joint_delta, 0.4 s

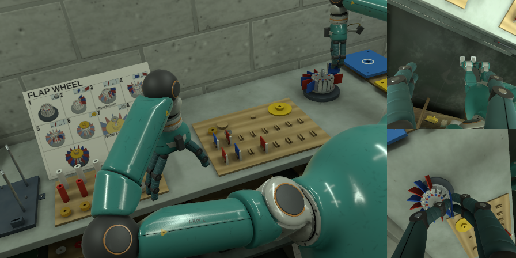R joints 143 98 -104 81 -67 103 51, 481 -466 148, -8 7 -99, -77 62 11, 0, tips 0 -8 145, 12 6 147, -12 8 146. L joints 150 109 -79 127 -51 111 -32, 311 318 208, 0 0 -100, 0 -100 0, 126, tips 0 75 145, 12 -74 147, -12 -74 147. Torso joints 365. Base. Camera -270 594 777, 71 -41 -57, -57 -81 -13

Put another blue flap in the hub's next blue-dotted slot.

R496518445457491455526500t500510495i500491496m500493497 L501500500500500501500500 B500500500
